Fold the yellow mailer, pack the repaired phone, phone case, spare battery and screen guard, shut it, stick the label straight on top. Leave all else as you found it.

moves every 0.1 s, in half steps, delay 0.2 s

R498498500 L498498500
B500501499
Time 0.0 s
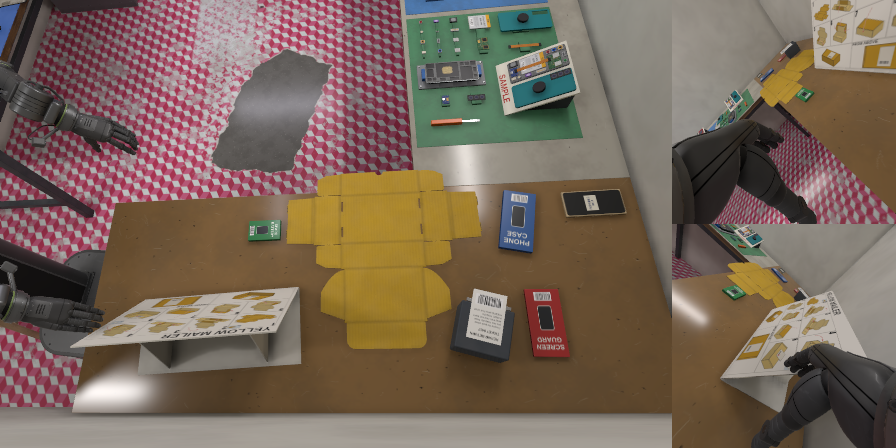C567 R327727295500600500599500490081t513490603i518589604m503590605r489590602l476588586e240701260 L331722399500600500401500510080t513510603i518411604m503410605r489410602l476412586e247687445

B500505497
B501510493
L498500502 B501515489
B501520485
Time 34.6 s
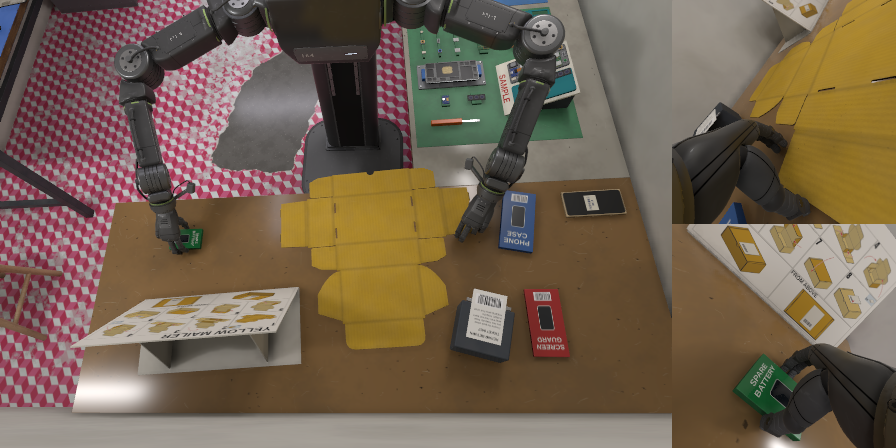C567 R362770354500600500500500400054t513507605i520573606m505573605r491535547l482535543e350703448 L556770355500600498555502584065t511500604i520422605m505422605r492466556l482467550e594701439

Rt500499500i500503500m500503500 L467508529500490502500
Rt500498500i500503500m500503500 L467508529500490502500
R502488502t500491500i500508500m500508500r500500502l500499503 L468508527500490502500
R500466502t500490500i500508500m500508500r500499503 L468508527500490502500
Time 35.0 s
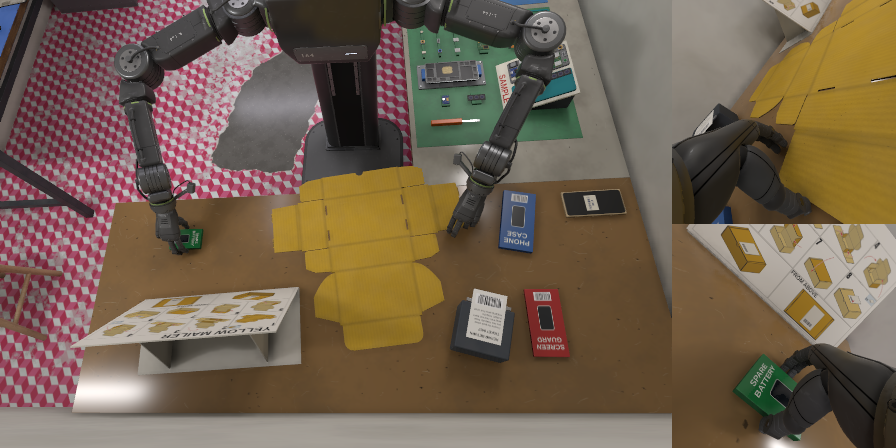C567 R362770354500600500500500400060t512504605i520576606m505576605r491535547l482535543e350703447 L550770359500600498550502587065t513499605i520422605m505421605r492466556l482467550e595700441

R520444506500494500500t500495500i500503500m500503500r500498504l500499505 L468508527500492502500m501501499
R555428515500484500500t500494499i500505499m500505500r500499505 L468508527500492502500t506497500
R598436525500478500500t500494499i500506499m500507500e493476513 L474508524498492502500
R633462536500474500500r500501503l500500501e498484502
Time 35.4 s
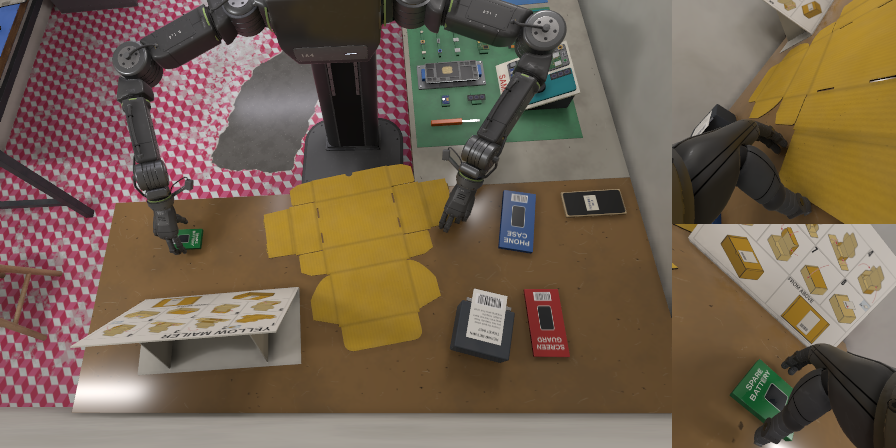C567 R364764354500600500502500400075t512496605i520583606m505583605r491534551l481534547e349702448 L545770363500600499546501589065t512499605i520422605m505422605r492466556l482467550e596700442

R657484542500474500500r500500502l501500501 L491506509498496502500
R669498543500472498500 Lm500499501
R673504545500472498500
R673504545500472498500l500500501 L500508502t506498501
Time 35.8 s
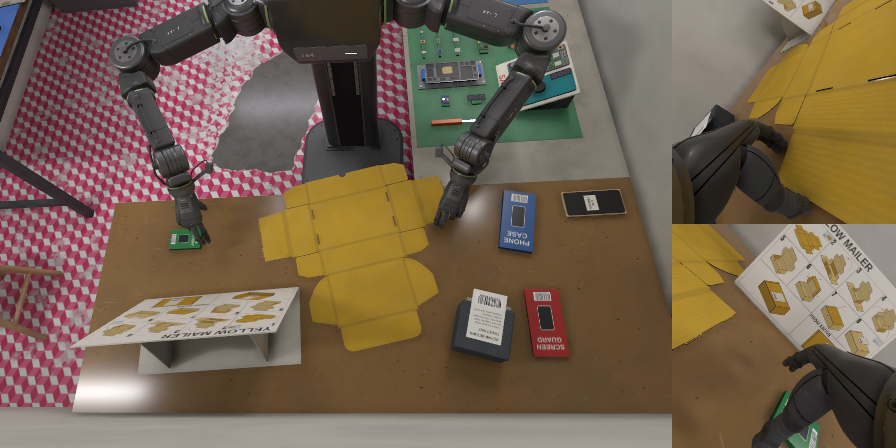C567 R385758360499600499515500401081t512490603i520588605m506590606r491534555l482534549e349699450 L542770365500600498543502590064t513499604i520422605m506422605r492466556l482467550e596701442

R673504545500474498500e529512442
R671504545500474498500l500499501
R671504545500474498500 Lm499500500
R671504545500472500500 Lt503498501
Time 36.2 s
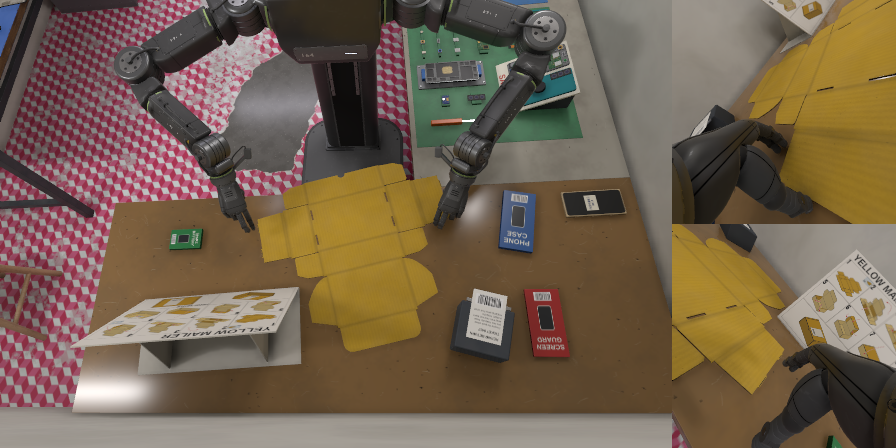C567 R413758367500600499530499405081t512490603i520588605m505590606r491534555l482533550e352701443 L542770365499600498543502590065t515499605i520422605m506422605r492466556l482467550e596701442

R671504545500472500500e570522412 Lt502498500
R671504545498472498500e580522411 Lt501498500
R671502545498474498500e594522410
R669502545500474498500e606524413 Lt500498500m501500500
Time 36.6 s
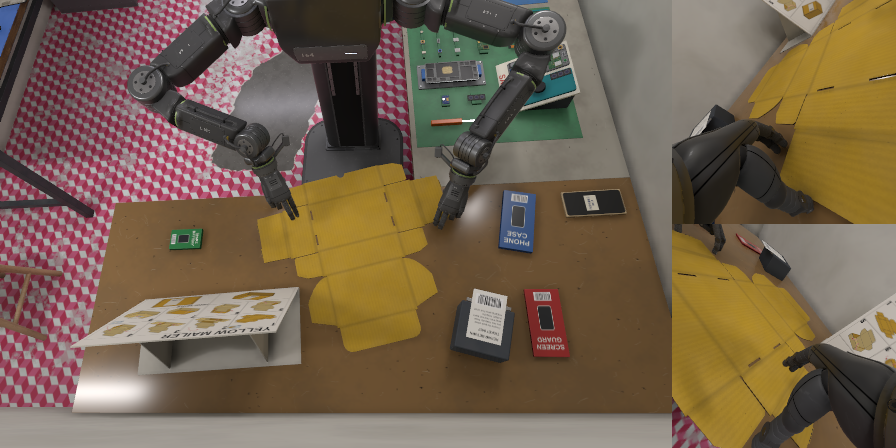C567 R444759375500600499546499411081t512490603i520588605m505590606r491534555l482533550e364705426 L542770365499600499543501590065t515499605i520422605m505422605r492466556l482467550e595700442

R639502536500478500500e594520430
R588502524 Lt499498500
hold
Lt498498501
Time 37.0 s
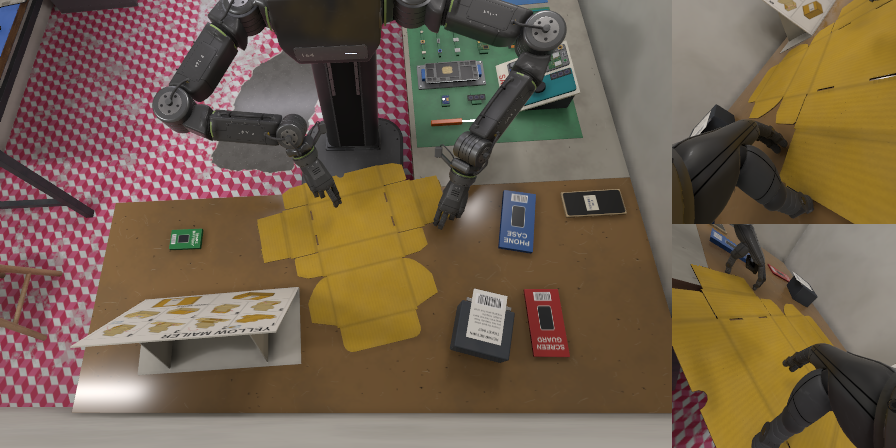C567 R467760381500600499557499418081t512490603i520588605m505590606r491534555l482533550e377708416 L542770365499600499543502590065t516499604i520422605m505422605r492466556l482467550e596701442

R500500502500500498500 Lt497498501
hold
Lt497498500
hold
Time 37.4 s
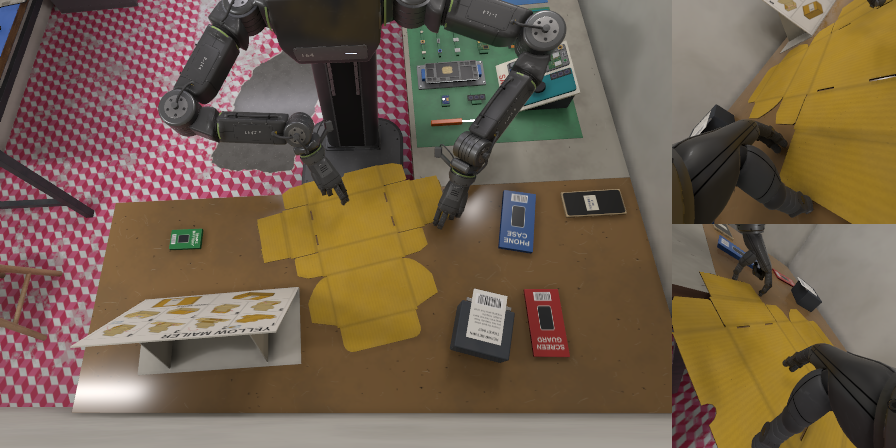C567 R469760382500600499558499418081t512490603i520588605m505590606r491534555l482533550e381709414 L542770365499600499543502590065t515499605i520422605m506422605r492466556l482467550e596701442

Lt496498500
hold
Lm499500500
Lt496498500
Lt495498500
hold
hold
L504508502
Lt494499499
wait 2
Lm501500500
hold
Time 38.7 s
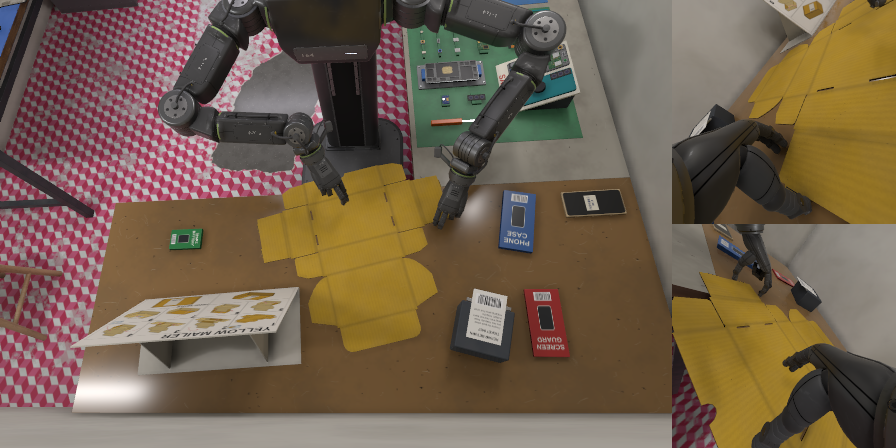C567 R469760382501600499558499418081t512490603i520588605m505590606r491534555l482533550e381709414 L542770365499600499543502590065t513499604i520422605m505422605r492466556l482467550e596701442

hold
Lt496499500
hold
hold
Lt496499501
Lt497499501
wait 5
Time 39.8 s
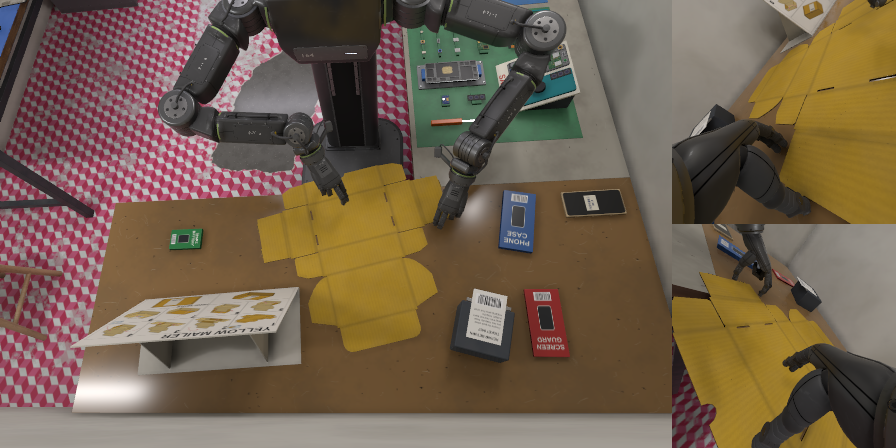C567 R469760382501600499558499418081t512490603i520588605m505590606r491534555l482533550e381709414 L542770365499600499543501590065t512499605i520422605m506422605r492466556l482467550e596701442

hold
Lt498499499
Lt498500499
R502500502 L506500499498500504500t499499499i500505500m499504500
R506508503500498500500 L517468485501500514500t500494500i500506500m499505500
R512518505500496500500 L529438468503498530500t500493500i500506500m500505500
R515524507 L530426452504496551500t501493500i500506500m500505500
R517526510500496500500 L525434444506494565500t501495500i500506500m500505500
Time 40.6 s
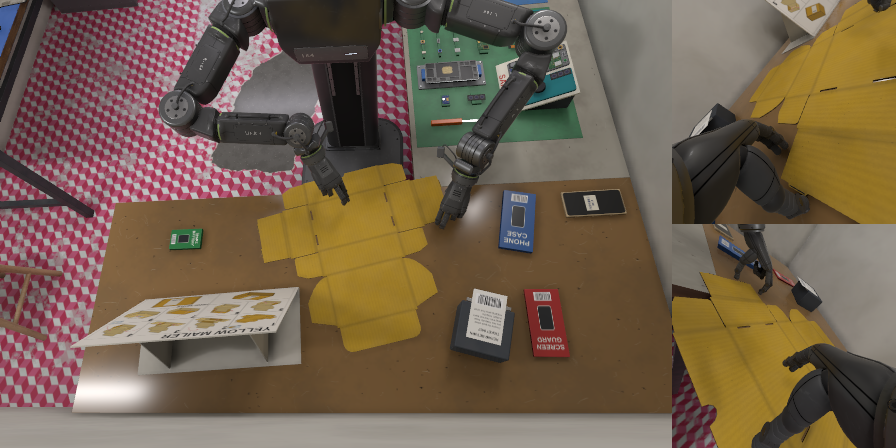C567 R470761382501600499558499419081t512490603i520588605m505590606r491534555l482533550e381709414 L543768364495600499543503590057t512496604i520427605m505425605r492466556l482467550e596700443

R517526508498496500500 L521448438506492573500t500495500i500506500m500505500
R516530505500496500500 L518456435505492577500t500495500i500505500m500505500
R510534505 L514462435505490579500t500496500i500505500m500505500
R504534504498498500500 L510464437505490579500t500496500i500505500m500505500
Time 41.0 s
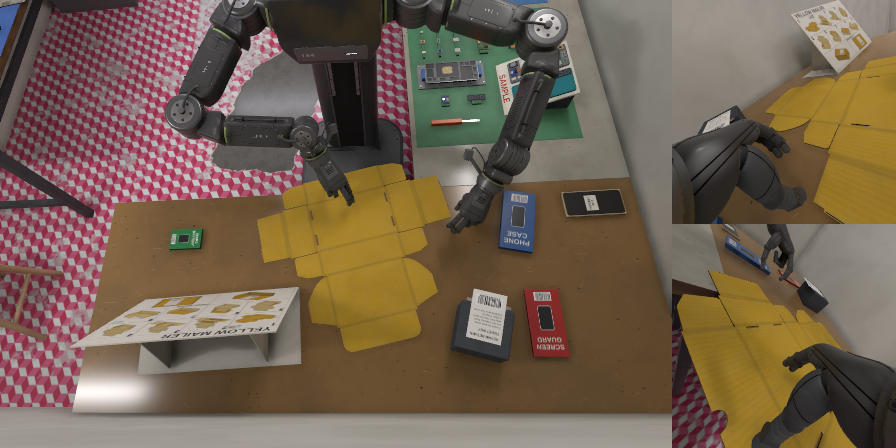C567 R473766383501600499560499420081t512490603i520588605m505590606r491534555l482533550e384713413 L547757353456590503536514592043t513489604i520435605m505432605r492466556l482467550e595701442

R499524506490500499500 L503472440505492579500t500496500i500504500m500505500e458578456
R499512506482500498500 L493480443507492577500t500496500i500504500m500505500e444598451
R499506508478500500500 L483494446507492579500t500496500i500504500m500505500e428612450
R499504506476500500500 L472506449509492579500t500496500i500504500m500505500e412612448
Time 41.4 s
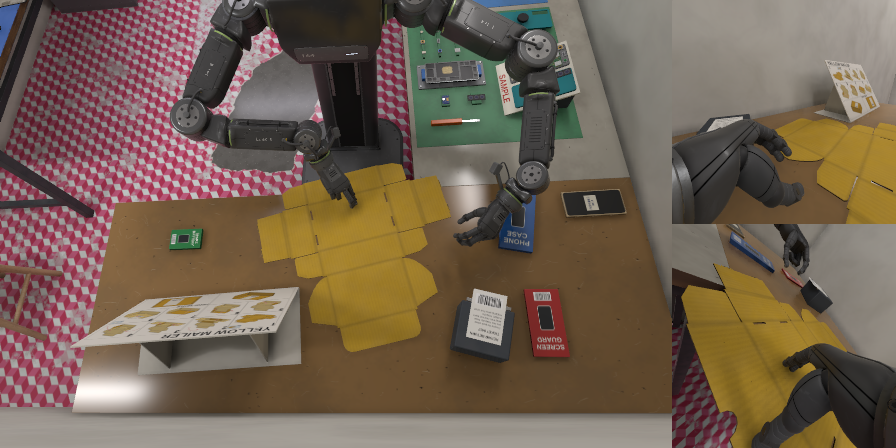C567 R474770384501600496561496421081t512490603i520588605m505590605r491534555l482533550e385715413 L548751344426567503525524594033t513485604i520439605m505438605r492466556l482467550e592708436

R497504508474500500500t501500500 L462516451509492579500i500504500m500505500e395604443
R497504508474500500500 L458520456508492571500t500496500i500504500m500505500e389588442
R497504508474500500500 L464516471506494551500i500504500m500505500
R497504508474500500500m500499500 Lt500496500i500504500m500505500
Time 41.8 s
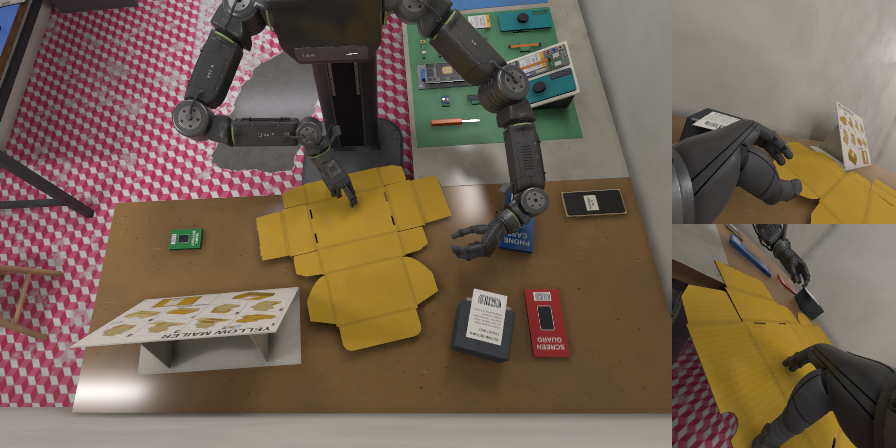C567 R474770384501598481561485422081t512489603i520588605m505590605r491534555l482533550e384719415 L543751333403524501507527596022t513480604i520445605m505445605r492466556l482467550e574729425

R497504508474500500500t502501501 Lt500496500i500504500m500505500
R497504508474500500500 L494500501502500502500t500496500i500504500m500505500
R497506506474500500500m500498500e499520510 Lt500496500i500505500m500505500
R497506506472500498500t502501500 Lt500496500i500505500m500505500
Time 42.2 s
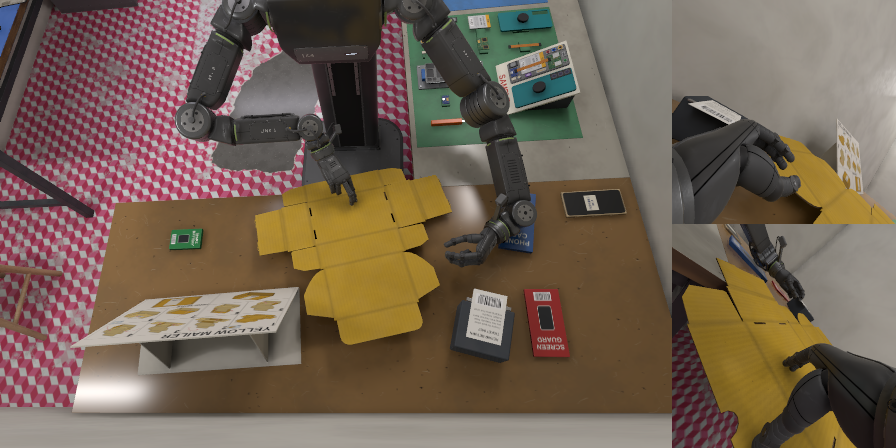C567 R474770384501595469561475425081t512489603i520588605m505590605r491534555l482533550e384722416 L540752332401512500503527596014t513476604i520449605m505450605r492466556l482467550e569733422

R497506506472500498500 Lt500496500i500505500m500505500
R497506506474500498500 Lt500496500i500505500m500505500
R498506504 Lt500496500i500504500m500503500
Lt500496500
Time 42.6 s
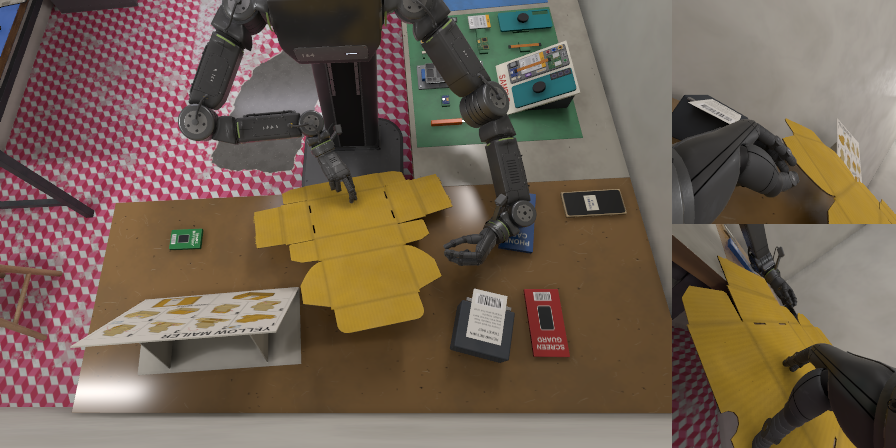C567 R474770385501590455561464429081t512490603i520588605m505590605r491534555l482533550e384725418 L540752332401512500503526597003t513471604i520455605m505456605r492466556l482467550e568733422

R498506500496500500500t503500501 Lt500496500
R498504500 Lt500496500
Lt500495500
Lt500495499i499503499m500503499r500500499
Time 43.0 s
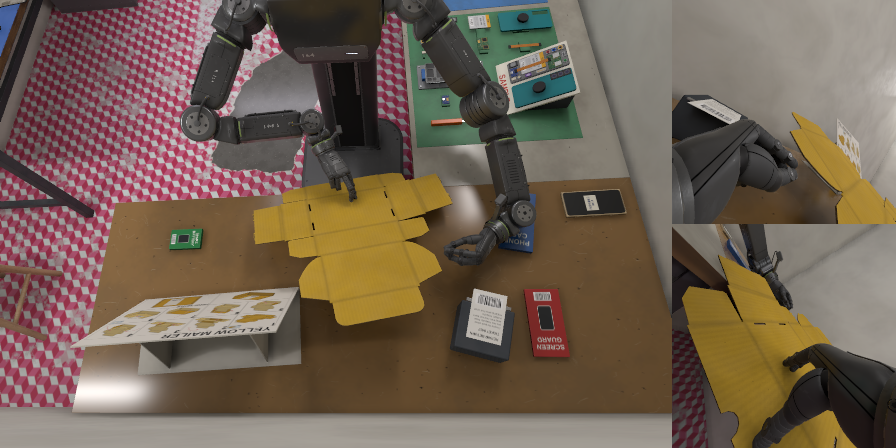C567 R474770385501587451561460431081t512490603i520588605m505590605r491534555l482533550e384728419 L540752332401512500503526597000t513467604i520458606m505458605r492466556l482467550e568733422

Lt501491496i498505498m500505497r500500498l500500498
Rm500499501 Lt500498499i499502499m500502499r500500497
Lt500497499i500502499
Rt504501501 Lt500496499m499501499r500499498l500499499
L498498502l500499499
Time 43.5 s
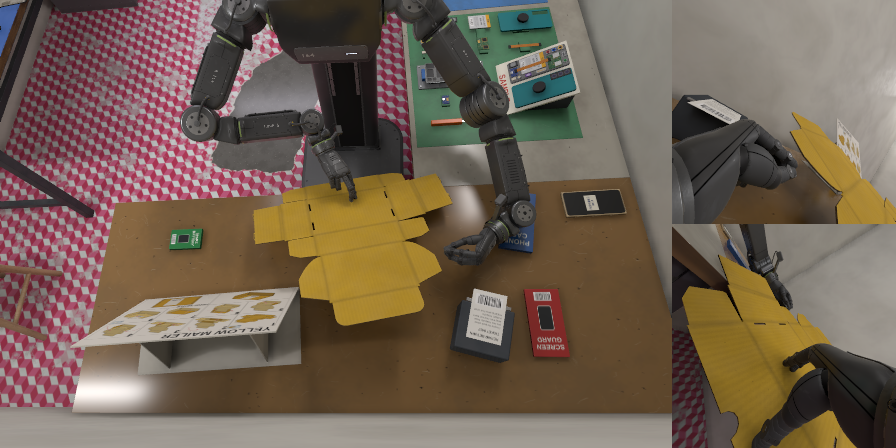C567 R474770385501587451561460431081t512489603i520588605m505590605r491534555l482533550e384728419 L540752332401512500503526597000t513465604i519458605m506459605r492466554l482467548e568733422

Lr500499498l500499499
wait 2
R498506500494500499500 L496498500
R498506502488500499500 L494498499500500502500
R498506502484500501500 L492498499
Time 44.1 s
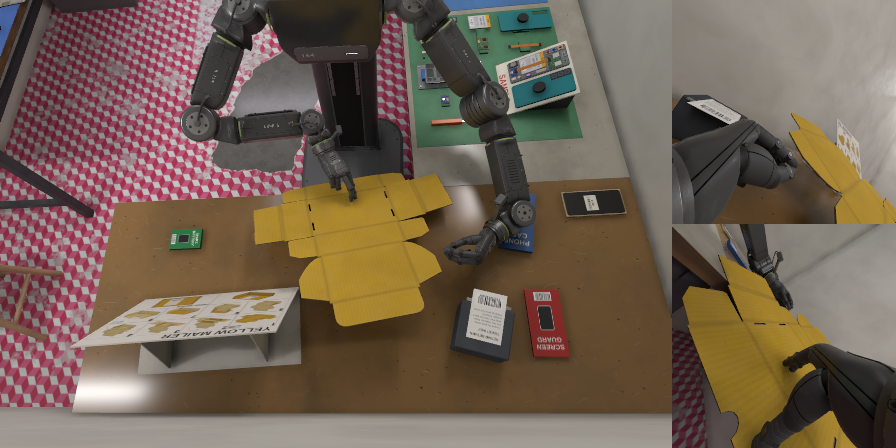C567 R474770385501587451561460431081t512489603i520588605m505590606r491534555l482533550e384728419 L540752332401512500503526597000t513465604i520458605m505459605r492465551l482466547e568733422

R498506502484500499500 L486496501500500504500e488512497
R498506502488500499500 L460492497500502504500e480522500
Rm501499500 L428488492499502506500e470532501
L405484488499502506500e462536501
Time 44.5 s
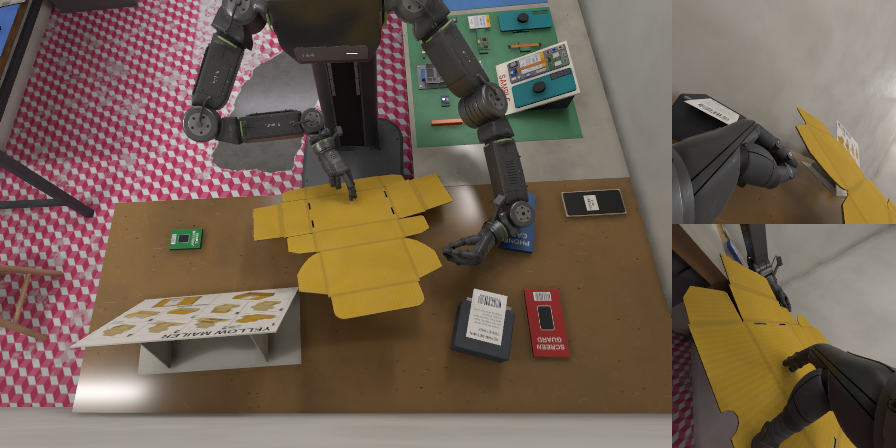C567 R474770385501583444561455435081t513489603i520588605m505590606r491534555l482533550e384729420 L538752331401510500503526597000t513465604i520458605m505459605r492465551l482466547e568733422

L395484485501502508500e452538498
Rt504502501 L393482485501502508500e444536493
Rm500499500 L399482485501502508500e445528491
R498504496506500501500 L426482492501504508500
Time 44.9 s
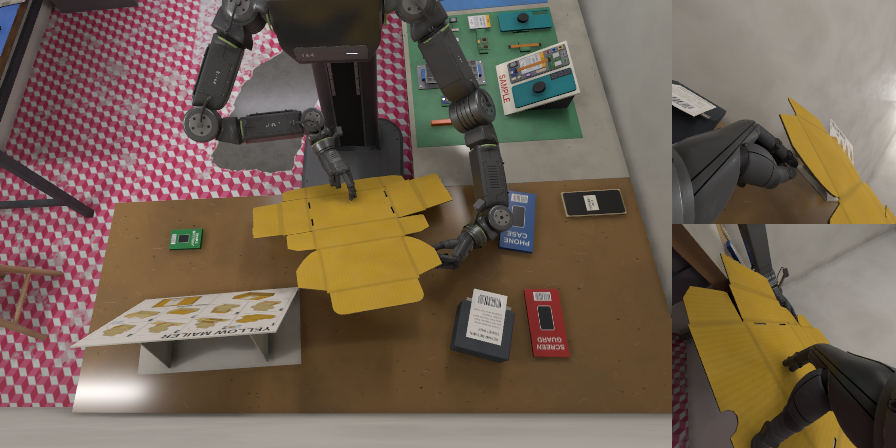C567 R474770386501582443561454435081t513489603i520588605m505590605r491534555l482533550e384730420 L523750329400506502503526597000t513465604i520458605m505459605r492465551l482466547e562739422

R498504496512500501500 L460486501501506506500
R499504494518500500500 L486486505501508506500
R499504494520500500500t503501500e499480490 L497488508504510504500
R499504494522502500500 L499490508506512503500
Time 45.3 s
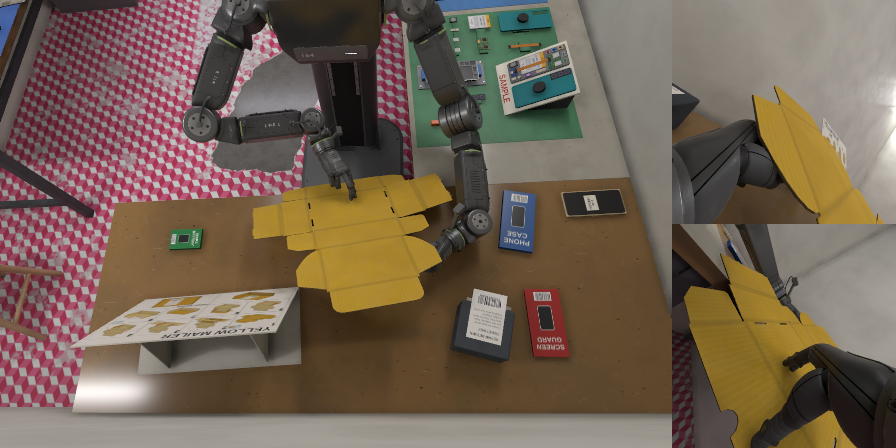C567 R474770386501584446561457434081t513490603i520588605m505590605r491534555l482533550e384729420 L512747327400502504504525597000t513465604i520458605m505459605r492465551l482466547e555742421

R499504492526502502500 L499494506510514501500
R499504492528502502500t502501501 L497498506510514499500
R499504492530502503500t503501501m500498501 L497498506512514499500t500494498i499503499m500503499
R499506492530502501500t502501500 L497500508512514497500t501493498i498504499r500500499l500500499
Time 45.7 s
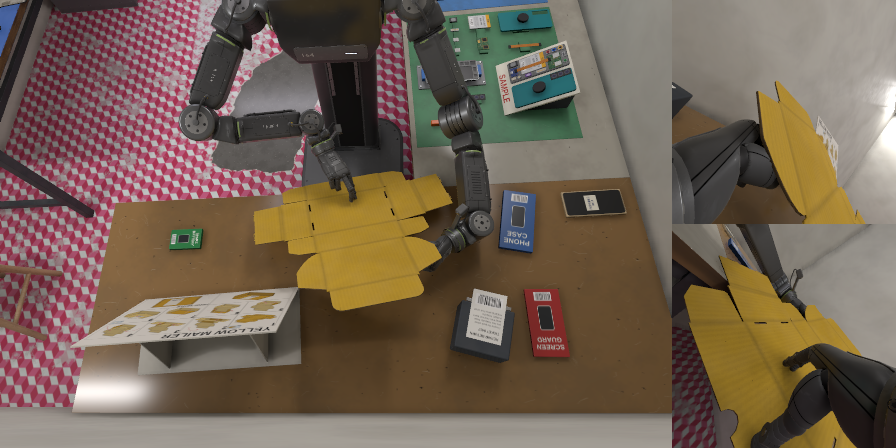C567 R474769385500590457561466429081t513489603i520588605m505590604r491534555l482533550e384726418 L512746329401500511511522597000t513465604i520458605m505459605r492465551l482466547e555741419

R499506492530502503500 L495500510512514497500t500495498i499503499
R499508492530502503500e505472484 L495502512512514495500l500500499
R499508494530500503500 L493504511513512493500i499505498m500504498
R499510494530502503500t501501501m500499502 L493506513513512491500i499505498
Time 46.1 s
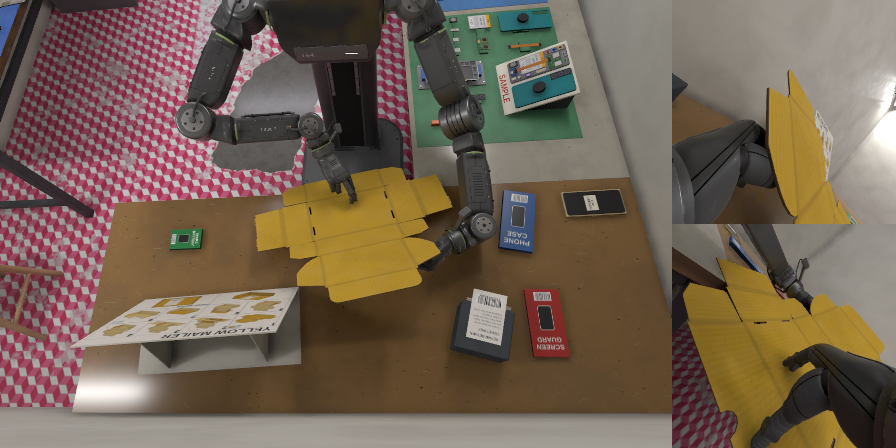C567 R474769385500596471561477424081t514490603i520588605m506589604r491534555l482533550e384722416 L512746330402500519519515597000t513465604i520459605m505459605r492465550l482466546e555738417

R499510494530502503500m499499502 L493506513513512489500
R497510494528502502500 L493508515513512489500m499504499r500499499
R497510494528500502500m499500502 L493508515513512489500
R497510494528500502500t501502500 L492510517513512489500
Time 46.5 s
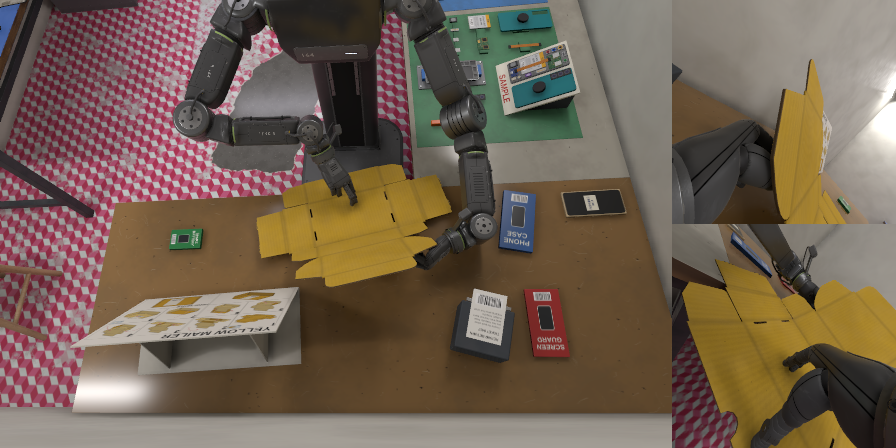C567 R474769384499599485561489422081t513489603i520588605m506589605r491534555l482533550e385718414 L511747332403503526526507596000t512466604i520461604m505460605r492465550l482466545e555736416

R496510496528502502500 L492508519513512487500
R498510498522502502500 L490498527514508473500t502496499i500498501m500500499r500501501
Rt499500500 L489486537516502459500r500501502l501500501
Rt499499500m498501501 L486482547517500447500t501494498i499500500m500502498
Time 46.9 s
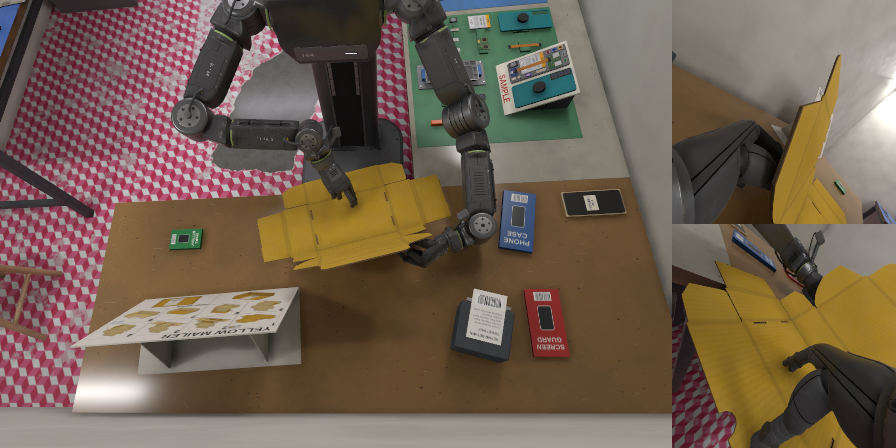C567 R474769383499600499561500421081t514491603i520588605m506589605r491534555l482533550e386716413 L510749335406507532532497595000t512465604i520462604m505460606r492464549l482466545e557735416

L484482551519500445500t501492497i498504498m500504497r500500499l500500499
Rt499499500 L482486551519502445500t501491497i498505498m500505497e567440514
L482490551521504446500t501490496i498506497m500505497r500500498e552436504
R496512500 L483494553518500453500t502490496i498507497m500506497r500499498l500499498
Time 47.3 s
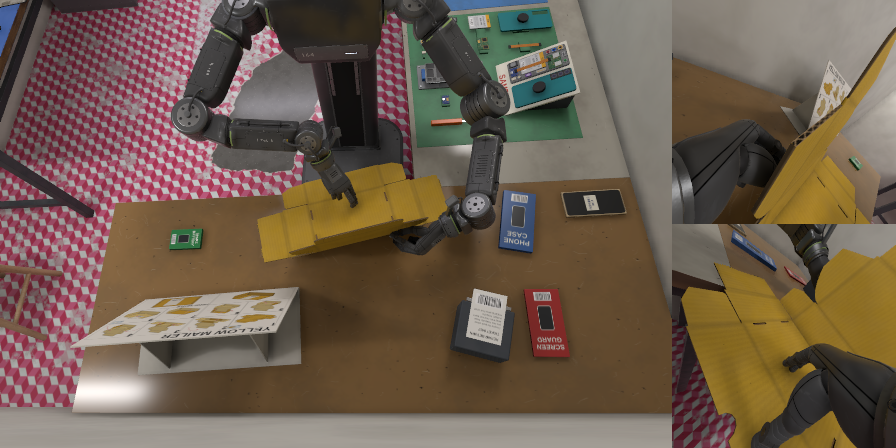C567 R474769384499600501561501421081t513490603i520588605m505589605r491534555l482533550e386715413 L508747342411529535530479593000t512463603i520458605m505459605r492465550l482466545e568731421

L483500553515494461500t501498499i499503499m500502499r500499498
Rm498501501 L483504553515490467500t500499500
Rm498502501 L483508553515490469500t500500499i499502499m499501499r500500501l501500501
L484514551517490471500r500500502l501501502
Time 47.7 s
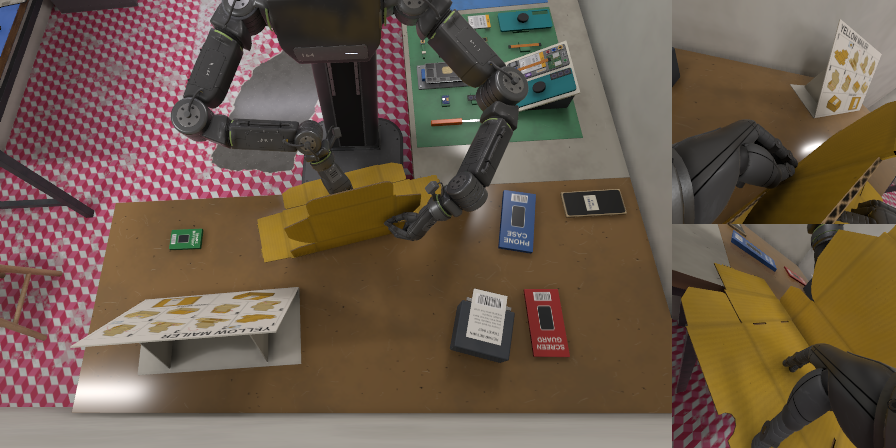C567 R474769384499600501561501421081t512489603i520588605m505589605r491534555l482533550e386715413 L505747350421548538521463590000t513462603i520457606m505458605r492465548l482465543e577722423

L484518545516492473500r500501502
L489514531512494481500t501495499i499507498m500506499
hold
Rm498502501 Lt501494498i499504498m500504498
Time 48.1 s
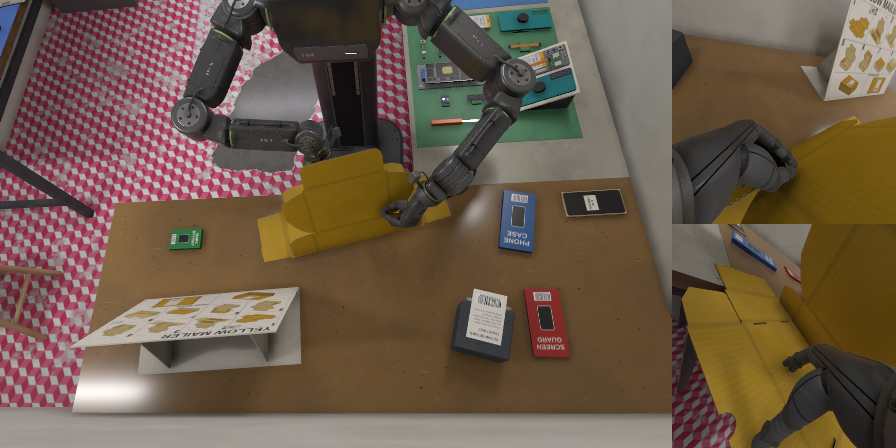C567 R474769384499600501561501421081t512489603i520588605m505589605r491534555l482533550e386715413 L503749358427557538509452587000t513464603i520458605m505458605r492465550l482466545e580718424

L498500502t501493498
Rm498503501
Lt501490496i498504498m499505497r499499499
Lt501489496l500499499
Rm498503500 Lt501497499i500499500m500501499r500499498l500500498
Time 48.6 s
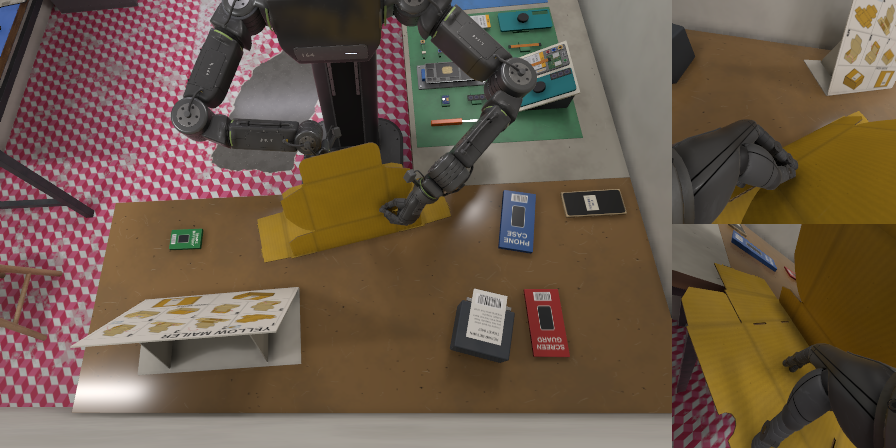C567 R474769384499600501561501421081t512489603i520588605m505589606r491534555l482533550e386715413 L502750360428558539507450587000t512463604i519461605m505459605r491465549l482466545e580717424

Lt501499499r500500499l500500499
Lr500500501l500500501
L503496486495504506500m500501500
L511490461486508521500i501499500
Rm498503501 L518490435477514534500r500501501
L523498420474518542500t500495498i500502499m499502499l501501501
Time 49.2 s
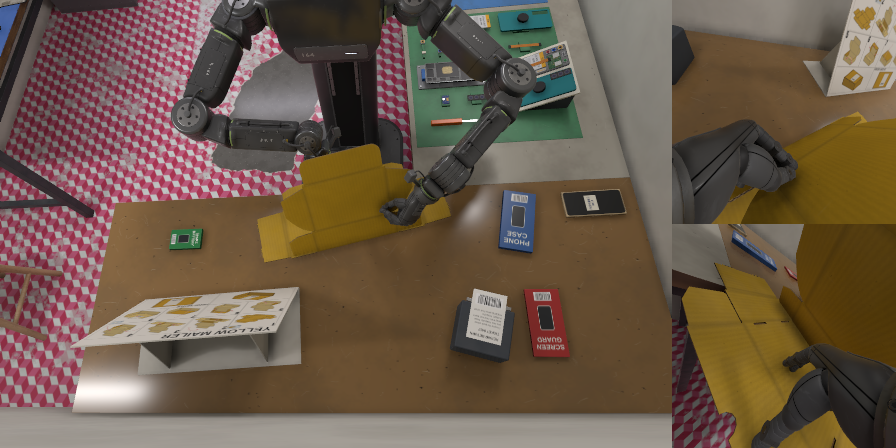C567 R474769384499600501561501421081t512489603i520588605m505590605r491534555l482533550e386715413 L503750359428557539508452587000t512465604i520460605m505459605r492465550l482466545e580717424

L523506418472516542500t501493498m499503498
L520518427471506538500t501492497i499502499m500504498r500500499l500500499
L517526439471498534500t501491497i499502499m500504498r500499499
L515534447469494531500t502489497i498503499m500505498r500499498
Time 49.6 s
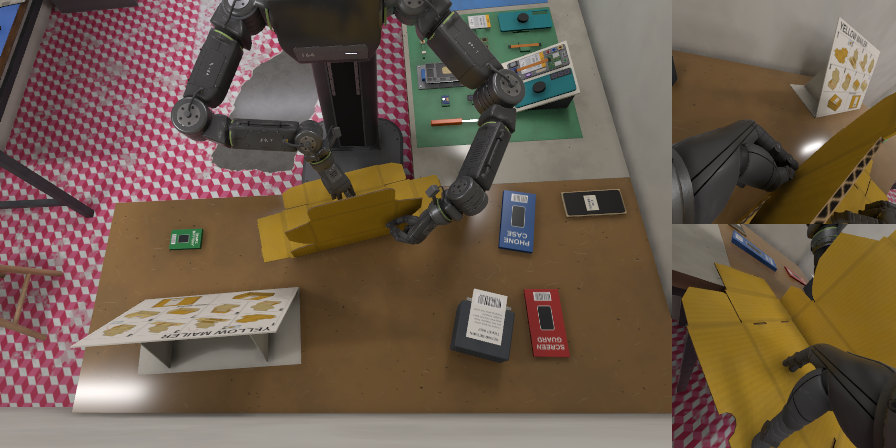C567 R474769384499600501561501421081t512489603i520588605m505589605r491534555l482533550e386715413 L507749345419545538527471592000t512464603i520461604m504459605r492466550l482466546e573725420

L514542453469494531500t502488496i498504498m500506497l500499499
Rm498504500 L512548457469494529500t501493497i499502499m500503498r500499498l500499498
L538550475472494518500t501496498i500501500m500501499r500500499l500500499
L584546505476492496500t500507500i501492501m500492500r500501502l500500501
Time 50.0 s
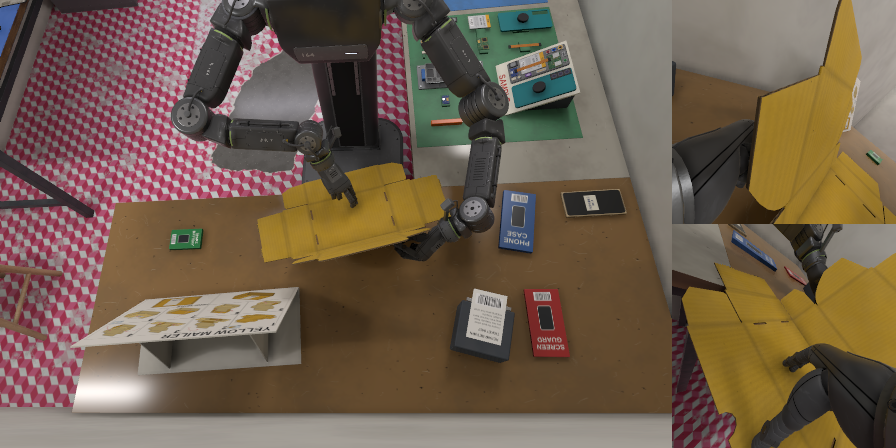C567 R474769384499600501561501421081t512489603i520588605m505589605r491534555l482533550e386715413 L509754337412537530528489595000t512462603i520459605m505459605r492465548l482465544e567731419

L632542534480488476500t500518501i501484501m500482501r500503504l501502505e571498556
L660536550483486466500t500521501i500481500m500482501r500500505l501502505e598484573
L639528546487490469500m500486501r500500504l501501504
L586516530492494479500t500507500r500500503l500500503
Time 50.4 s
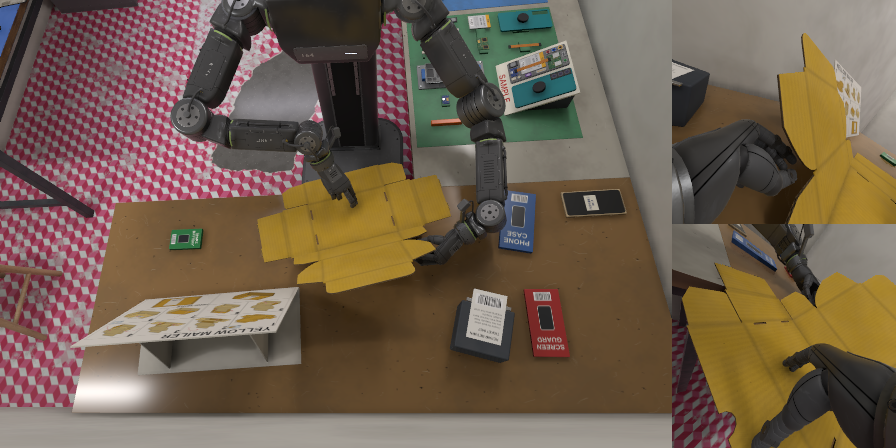C567 R474769384499600501561501421081t512489603i520588605m505590605r491534555l482533550e386715413 L523762338412542520523502597012t513473604i521449606m505447606r492466551l482467546e567735423

Lm500498499r500500502
L508502503i499499500r500500502
hold
Rm498504501
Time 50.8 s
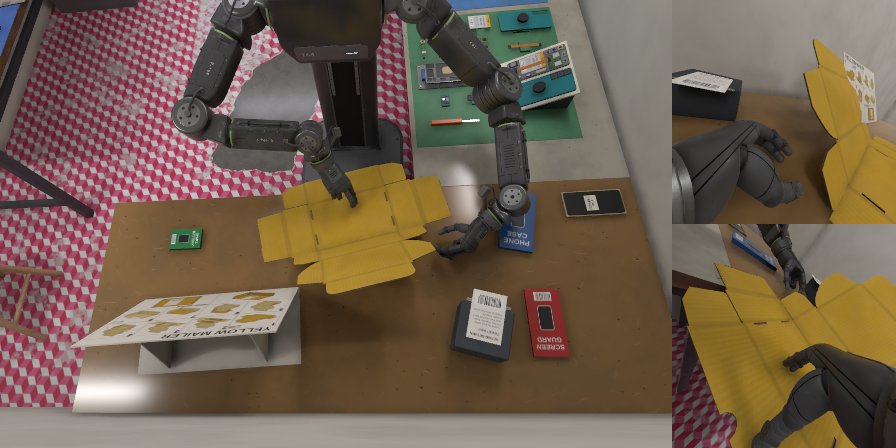C567 R474769384499600501561501421081t512489603i520588605m505590605r491534555l482533550e386715413 L538765342417553515520504598033t513484604i521438606m505438605r492466555l482467550e577732431

hold
hold
L498500498
hold
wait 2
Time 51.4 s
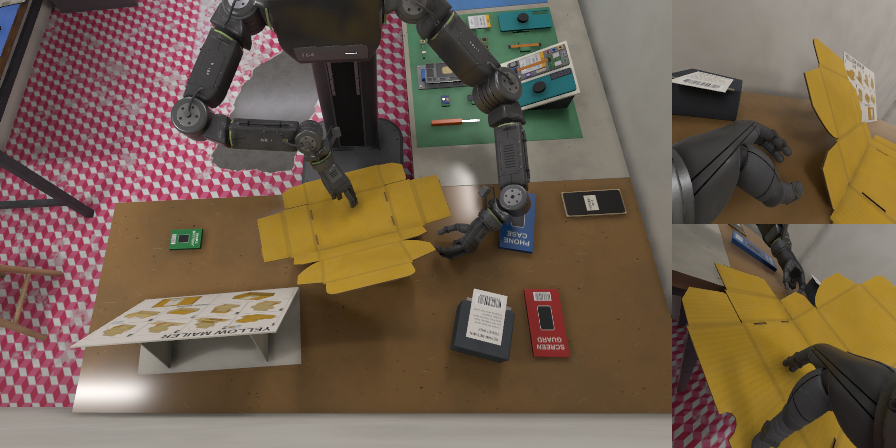C567 R474769384499600501561501421081t512489603i520588605m505589605r491534555l482533550e386715413 L538765342417553515520504598033t513484604i520438606m505438605r492466556l482467550e577732431

L501512540500492474500
L492520574500484452500
L465520575498486454500
L440506549
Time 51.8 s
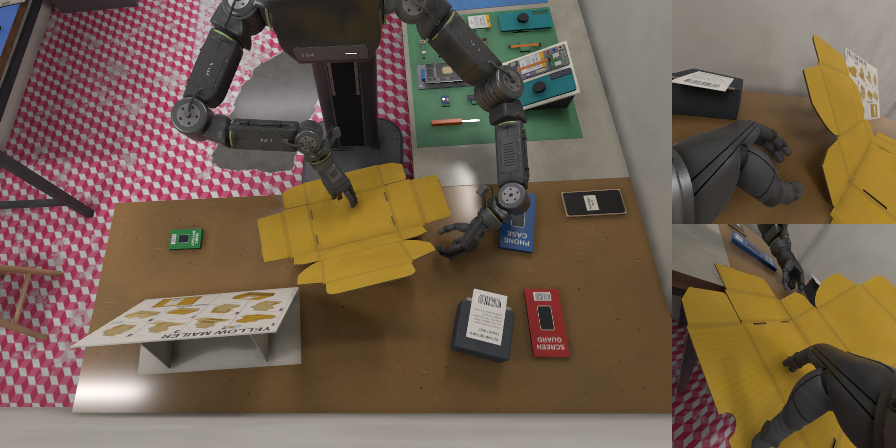C567 R474769384499600501561501421081t512489603i520588605m505589606r491534555l482533550e386715413 L538766345420559513518502598033t513484604i520438606m505438605r492466556l482467550e579732432

Rm499505500 L436486539497502486500
L452470548497508486500
L463462559492512481500
L465464559484516479500
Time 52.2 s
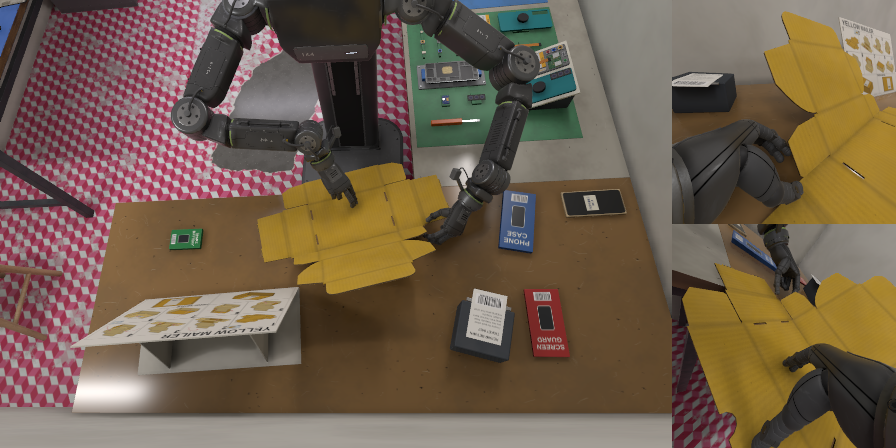C567 R474769384499600501561501421081t512489603i520588605m505590606r491534555l482533550e386715413 L530767354431572509514500599033t513484604i520438606m505438605r492466556l482467550e588726441

L455472550480518476500
L448480542476518476500i500502499
Rm499505499 L441486527472518477500
L440488515468516479500
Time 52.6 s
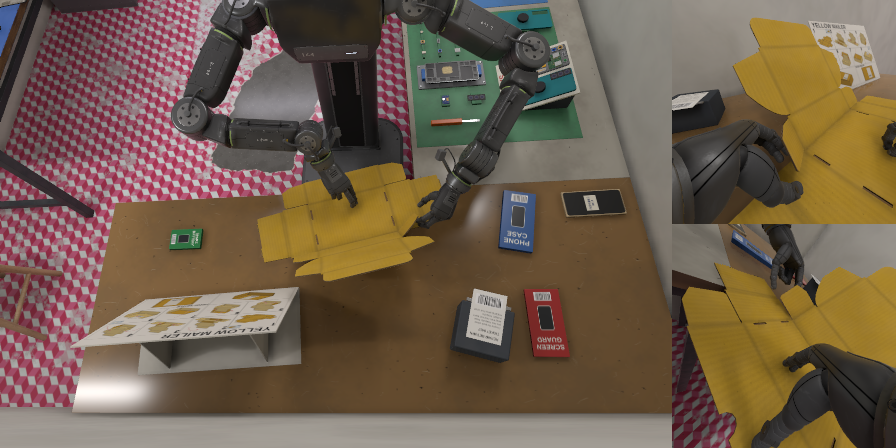C567 R474769384499600501561501421081t512489603i520588605m505590605r491534555l482533550e386715413 L524762363442581508522507597033t513484604i520437606m505438605r492466556l482467550e593719445

L438492501463516483500i501501500
Rm498505500 L437498490461514485500
L437506481459512486500e472538477
L440514471457510486500
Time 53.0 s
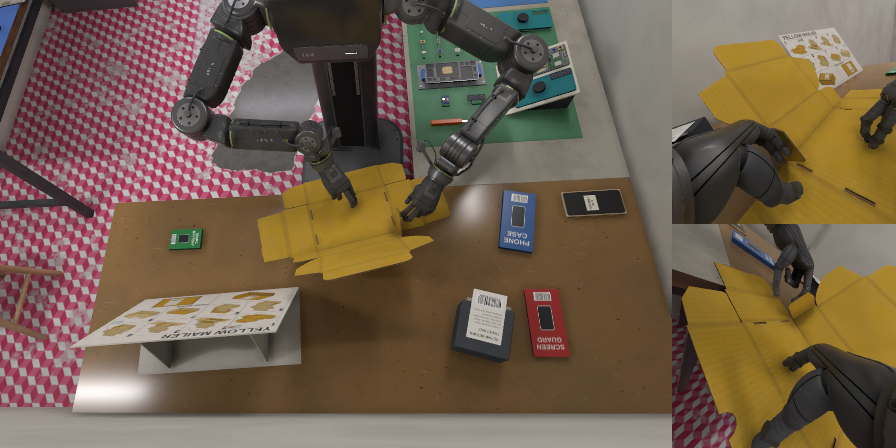C567 R474769384499600501561502421081t512489603i520588605m506590604r491534555l482533550e386715413 L515761365453588497533521592032t513484604i520440605m505438605r492466556l482467550e592720445

Rm498505501 L445524463455506488500i500499500
R496508500t500503501i500497501m499498501 L453530460457504490500
R494488499t500508502i500491501m500490501 L469526469468502495500m501500500
R483468492506502505500t500512501i500488500m500487500 L485512485486500497500m501499501
